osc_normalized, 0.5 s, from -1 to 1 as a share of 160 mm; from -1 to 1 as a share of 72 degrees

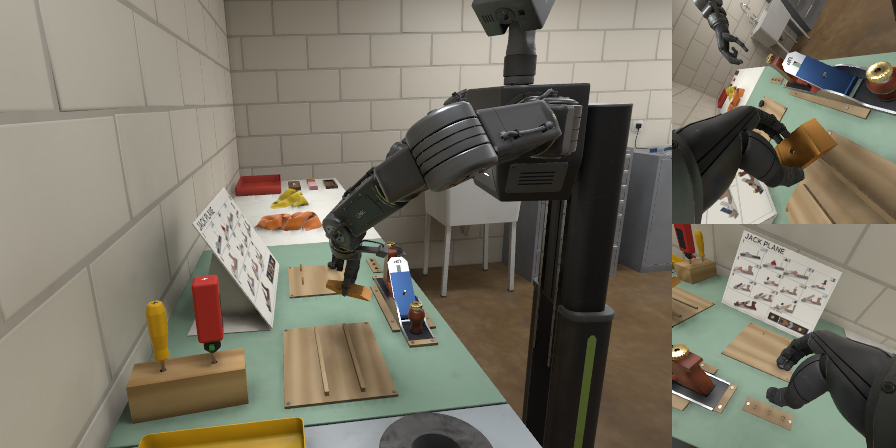R 347 -279 1029, -3 37 -93, 100 8 0, 32, tips 12 17 104, 20 62 105, 5 62 106, -8 34 56, -18 34 49. L 433 118 968, 18 -6 -98, 17 98 -2, 42, tips 13 -11 105, 20 -66 105, 5 -66 105, -8 -35 47, -18 -35 43. Base. Camera 420 1017 1357, 4 -96 -27, -100 -3 -3

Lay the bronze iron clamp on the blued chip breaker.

[0.000, 0.000, 0.000, 0.000, 0.000, 0.000, 0.19, 0.000, 0.000, 0.000, 0.000, 0.000, 0.000, 0.000, 0.000, 0.000, 0.000, 0.000, 0.000, 0.000, 0.000, 0.000, -0.230, -0.115, 0.104, -0.057, -0.112, -0.256, 0.31, 0.000, 0.000, 0.000, 0.000, 0.000, 0.000, 0.000, 0.000, 0.000, 0.002, -0.010, -0.005, 0.000, 0.000, 0.000, 0.000, 0.000, 0.000]
